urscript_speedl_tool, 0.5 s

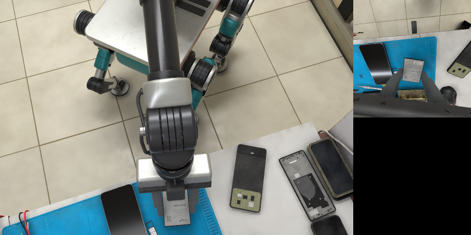R -3 763 118, 3 96 -28, 100 0 9, 55. Camera 814, 0 92 39, 100 0 0

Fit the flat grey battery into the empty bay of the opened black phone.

speedl(in_tool([0.055, 0.159, -0.033, 0.08, 0.01, 0.24]), a=5)
rq_move(163)
